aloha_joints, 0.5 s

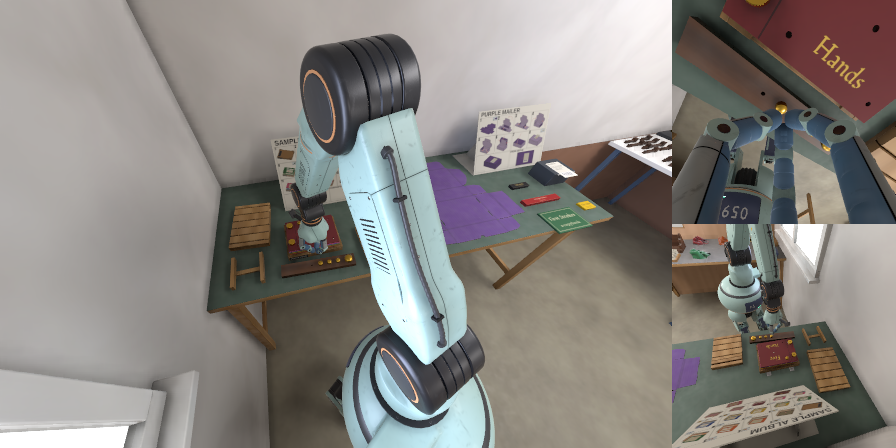R joints 13 25 122 2 28 98, 389 -91 93, 0 0 -100, -38 -92 0, 3, tips 0 -11 147, 8 5 147, -7 4 147. Torso joints 302. Base. Head -43 50. Camera 27 157 731, 47 -45 -76, -69 -73 0
[0.220, 0.432, 2.129, 0.040, 0.483, 1.708, 0.02, 0.000, -0.011, 0.147, 0.008, 0.005, 0.147, -0.007, 0.004, 0.147, 0.302, 0.000, 0.000, 0.000, -0.757, 0.865]

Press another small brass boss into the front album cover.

[0.225, 0.508, 2.199, 0.059, 0.338, 1.744, 0.16, 0.000, -0.019, 0.146, 0.016, 0.009, 0.147, -0.016, 0.009, 0.147, 0.302, 0.000, 0.000, 0.000, -0.755, 0.865]
